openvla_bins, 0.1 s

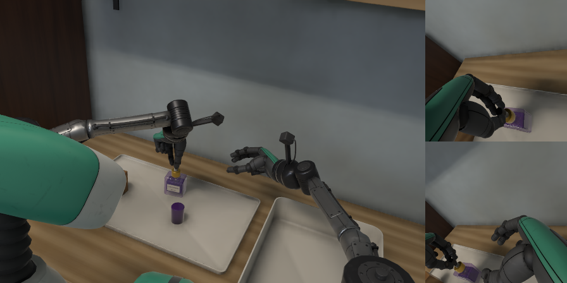R 58 59 930, -92 19 34, 22 -46 86, 50, tips 15 15 124, 23 79 126, 7 79 126, -10 40 66, -22 39 60. L -105 59 962, -5 86 51, 34 49 -80, 5, tips 15 -36 124, 24 -57 126, 6 -54 124, -10 -42 56, -22 -41 51. Base. Camera 638, 9 -87 -48

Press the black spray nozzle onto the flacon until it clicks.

128 128 128 128 128 128 133 128 128 128 128 128 128 128 128 128 128 128 128 128 128 128 128 130 129 128 128 128 0 128 128 128 128 128 128 128 128 128 128 128 128 128 128 128 128 128 128
